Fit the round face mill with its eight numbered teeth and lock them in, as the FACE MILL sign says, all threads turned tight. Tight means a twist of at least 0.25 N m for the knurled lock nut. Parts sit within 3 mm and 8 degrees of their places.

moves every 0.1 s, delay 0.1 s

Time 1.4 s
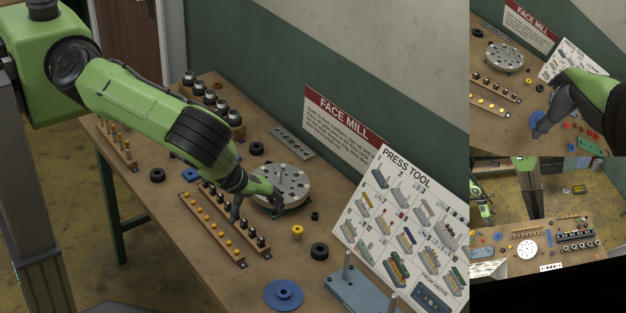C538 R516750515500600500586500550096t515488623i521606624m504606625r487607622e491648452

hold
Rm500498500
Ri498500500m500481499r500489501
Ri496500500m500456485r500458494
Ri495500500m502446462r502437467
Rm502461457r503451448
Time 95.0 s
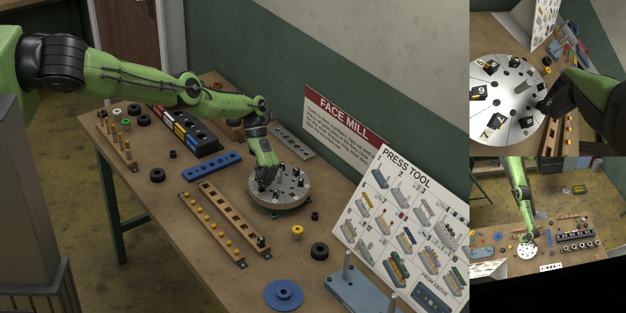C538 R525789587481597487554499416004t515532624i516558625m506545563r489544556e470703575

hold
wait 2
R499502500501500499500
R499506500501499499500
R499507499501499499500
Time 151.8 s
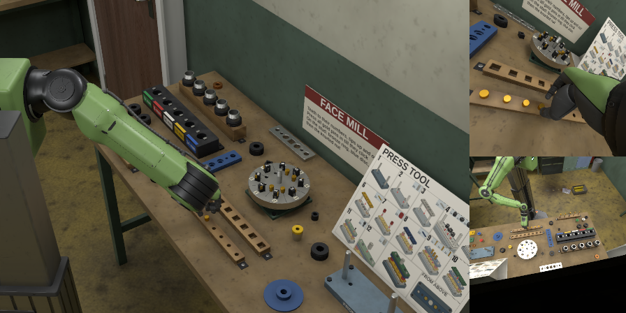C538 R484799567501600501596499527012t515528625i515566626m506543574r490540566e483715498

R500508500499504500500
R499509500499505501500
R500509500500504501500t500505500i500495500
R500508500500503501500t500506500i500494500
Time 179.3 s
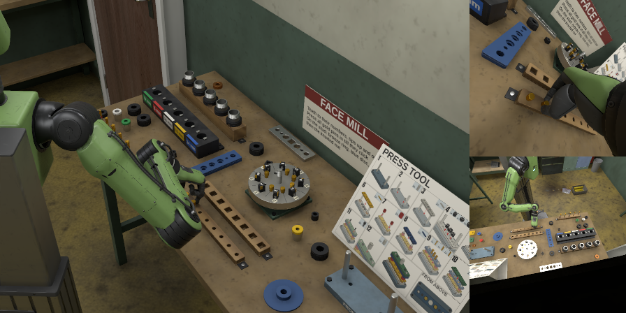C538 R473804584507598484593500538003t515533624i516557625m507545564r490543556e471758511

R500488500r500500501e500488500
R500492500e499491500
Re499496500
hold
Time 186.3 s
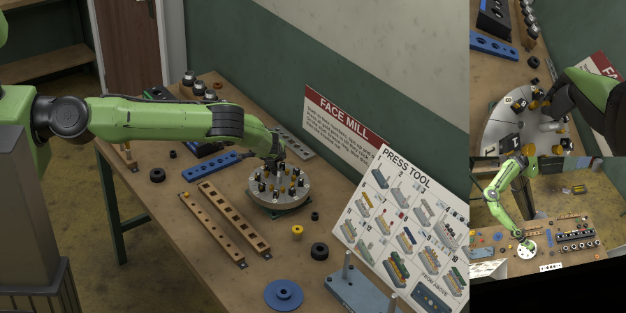C538 R536793607520598507510491599004t514532624i516558625m507545563r490543556e499699534

hold
Rt501498500
Rt501498500
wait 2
Rt500498501
hold
R500498500
R500493500e500492500
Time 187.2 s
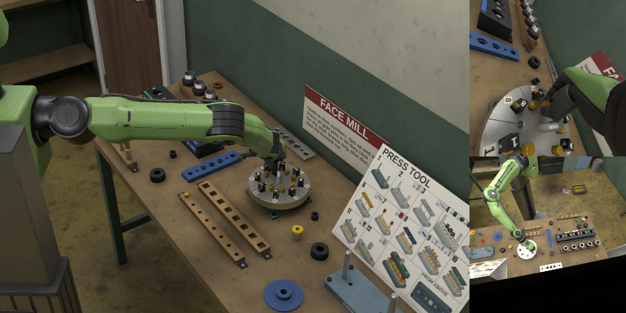C538 R536793607520598507510491599008t514530623i515561625m507545563r490543556e499698534

R500488500t501500500i500502500m500500502r500499502e500487500
R499488499m500498504r500499505e500487500
R499494499i500502500m500499507r500499505
Rm500500504r500499506
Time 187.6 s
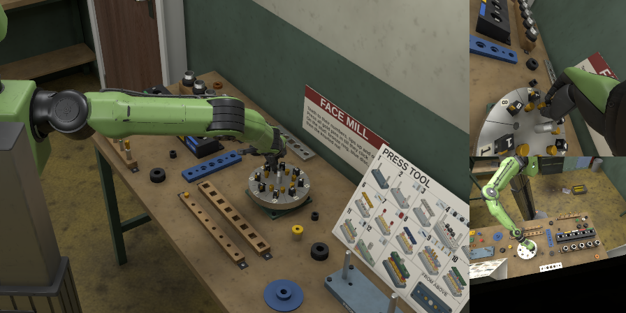C538 R536789607520598507510491599009t515529624i515562625m507544565r490542559e499694534

Rm499500502r500499505
Rm499500502
hold
R500498500t500498500i500502500m500500502
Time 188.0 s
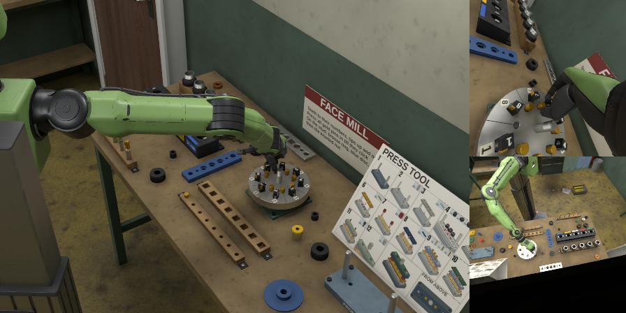C538 R536789607520598507510491599009t515529624i516564625m506544570r490541565e499694534

R500495500499496502500m500500502
R500491501498492505500m500500502
R500487502498489507500m500500502
R497486505500489506500m500500502
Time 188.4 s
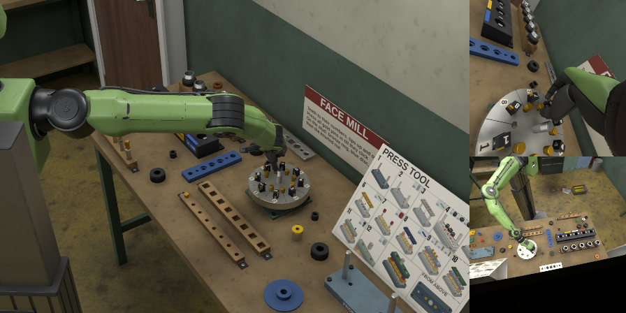C538 R536788607517598507506492599012t515528624i516565625m506543572r490541566e499693535

R491493513502495499500
R483501518503502492500
R472508518503503489500
R464509514502501489500
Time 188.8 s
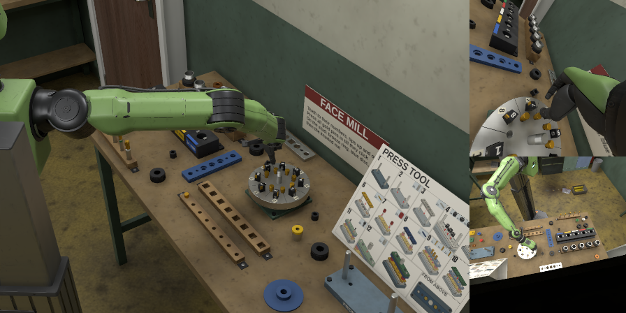C538 R532784612516598510497491600012t515528624i516566625m506543574r490541566e499691537

R462509508501500490500
R463506503500501490500
R463504498500502490500
R462501495500502490500
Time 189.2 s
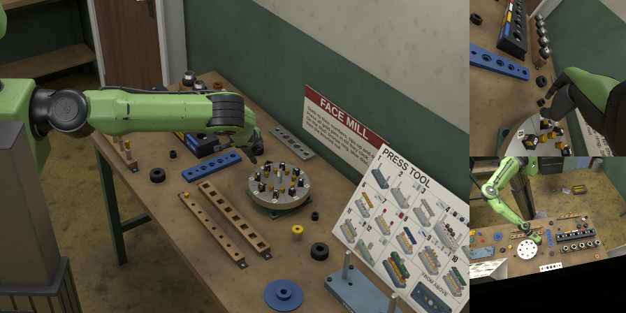C538 R517788616531594511497490599012t515528624i516566625m506543574r490541566e499693535

R460497491499502491500
R458494488498501492500
R455495485497499494500
R452496481497496496500
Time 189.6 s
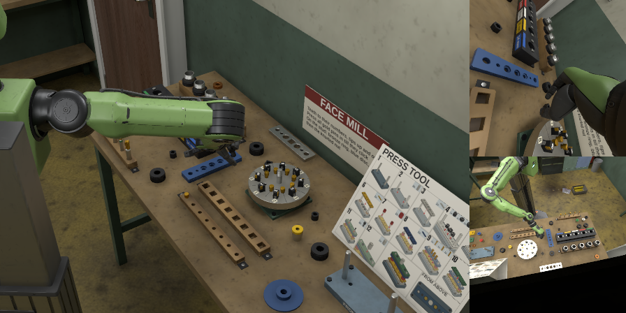C538 R503787613543590509498491600012t515528624i516566625m506543574r490541566e499696532

R451497478496494498500
R452498476496493500500
R455501473495493501500
R460505472495494503500
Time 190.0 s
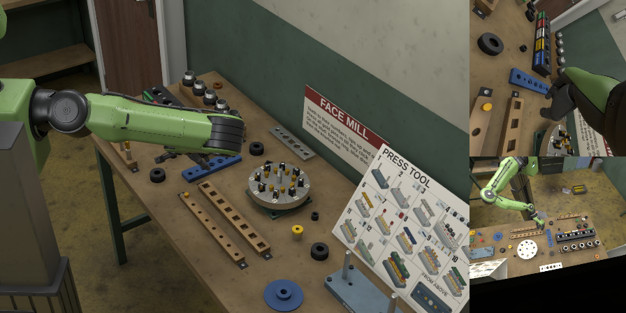C538 R481785604547588507490497599012t515528624i516566625m506543574r490541566e498703526

R471515473495496506500
R484524478496496508500
R493526487498496507500
R498523495500495506500
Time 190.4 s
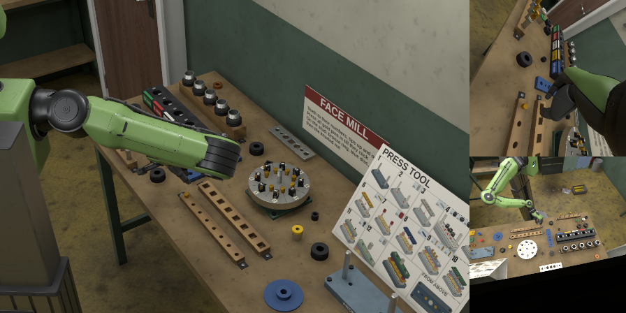C538 R468791593540592505483502598012t515528624i516566625m506543574r490541566e495711516

R499517499501496505500
R500512500501498503500
R500506500501499501500
hold
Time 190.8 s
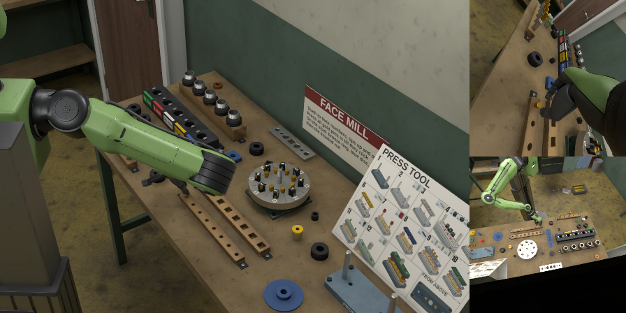C538 R467799592533594508477500597012t515528624i516566625m506543574r490541566e492717510

hold
hold
hold
R500504500501497500500
R500507500501495500500
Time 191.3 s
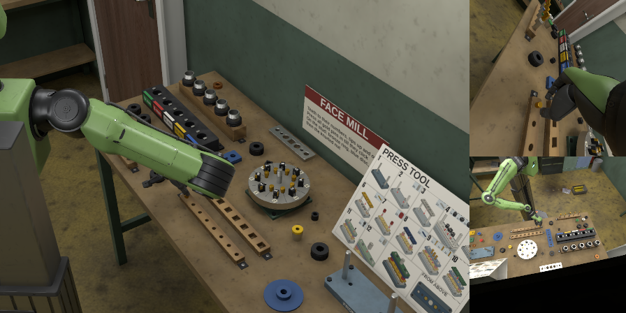C538 R467799592533594508477500597012t515528624i516566625m506543574r490541566e492717509

R500509500502499500500
R500510501502504500500t500503500i500496500
R499508501502508500500t500504500i500495500
R499506500500509499500i500495500
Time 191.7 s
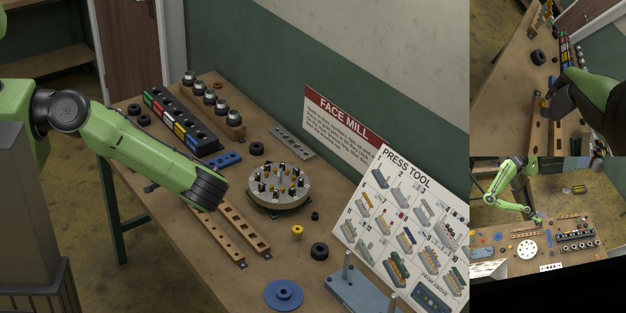C538 R467803592533594511476497597011t515528624i516565626m506543574r490541566e488724505

Rt500503500i500495500
R500501501500502500500t500503500i500495500
Ri501494500
R500500500i500496499
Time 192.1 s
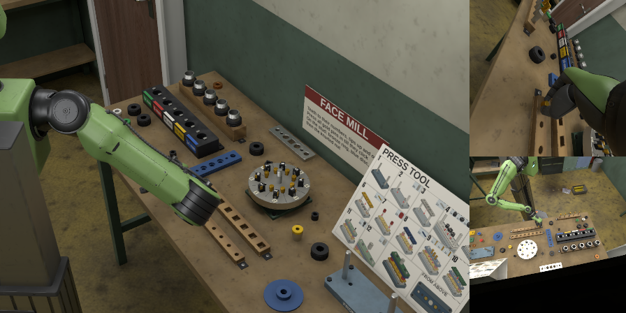C538 R467804592534594508484497599004t515532624i516559626m506543574r490541566e483731502

Rt501508498i501491497m500500498r500500499
Rt502514495i503486494m500500497r500500497
Rt502516495m500500497
Rt502517495i503485494m500500497r500500497
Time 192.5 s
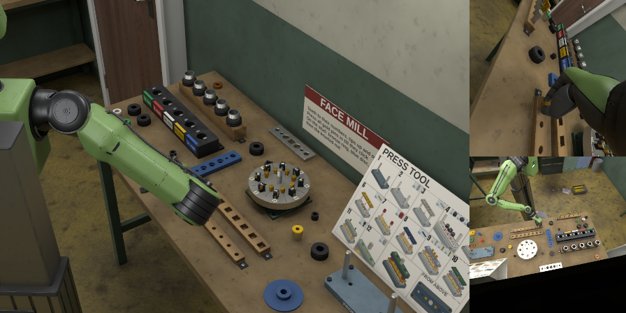C538 R467804592534594508484497599002t515533624i517556625m506544572r490541564e483731502

Rm500500497r500500497
R500499500m500500497
R500494500i501484494m500500497r500500497
R500487500499500499500
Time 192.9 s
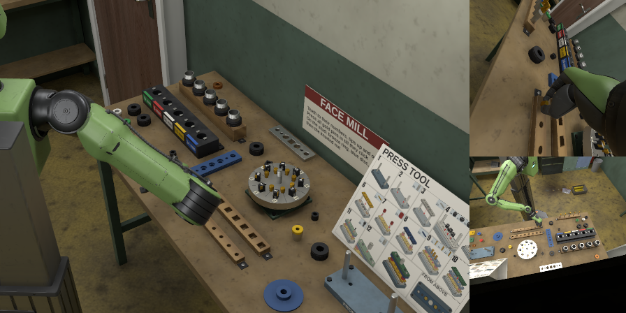C538 R467804592534594508484497599002t515534624i518557626m506544568r490541560e483730502

R500479501498500496500t502515495m500500497r500501497
R501474504498498493500
R509480513499488491500m500500497
R519491522500478490500m500501498r499501499
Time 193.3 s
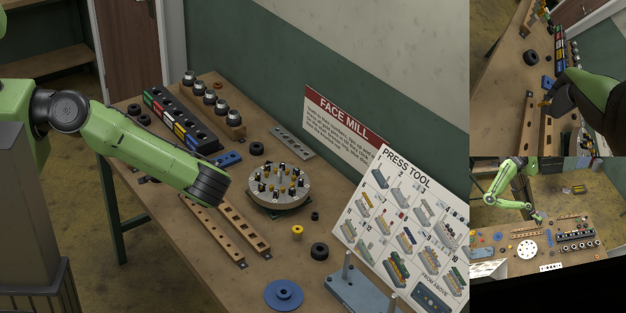C538 R468795593540591507481501598002t515534624i516557626m506544565r490542557e489722508

R527503526500473493500
R529508524500473498500
R527509518500477503500
R523506512500480506500
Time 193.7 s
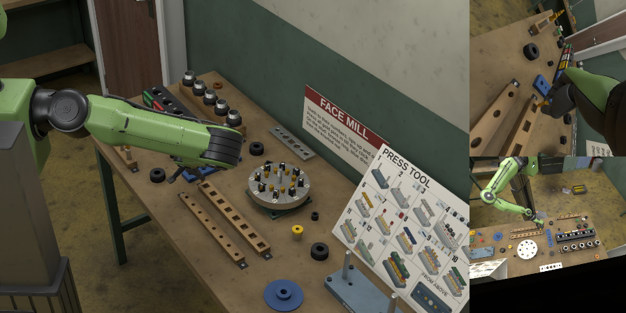C538 R479796604541588523447503584002t515534624i516557626m506545563r489543556e497706521

R520502507500483507500
R519498504501484508500
R520495501501484508500
R521491498500484508500
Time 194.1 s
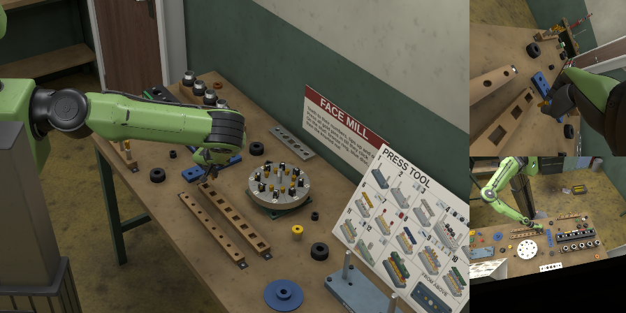C538 R486797607527591531429497571002t515534624i516557626m506545563r489543556e499699528

R522486495499484508500
R523481493500484507500
R526478491501485507500
R529475488502486506500
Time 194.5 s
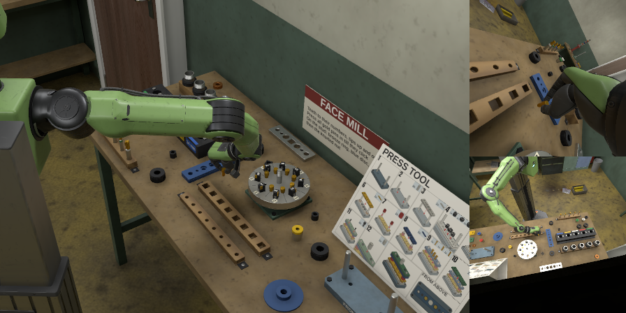C538 R495792605509593535415489552002t515534624i516557626m506545563r489543556e499695532

R533471486501485503500
R536466486501484500500
R536464487501485498500
R534464487500486496500
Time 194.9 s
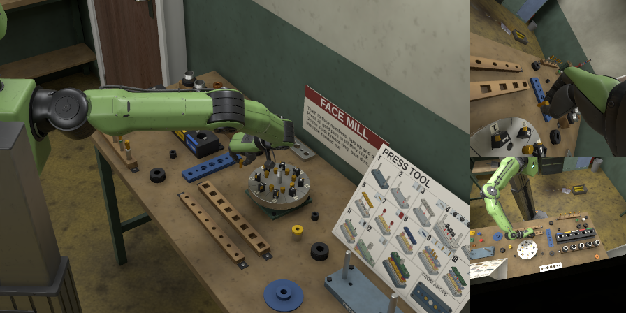C538 R511778599496592538406483530002t515534624i516557626m506545563r489543556e499692537

R531467487499487495500
R526471488499488494500
R520481492498491494500
R515490495498494494500
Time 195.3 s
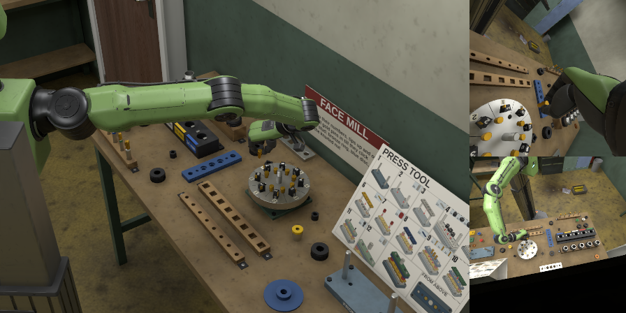C538 R524765594496593537401490512002t515534624i516557626m506545563r489543556e498688543

R508496498499497496500
R502499499
hold
hold
hold
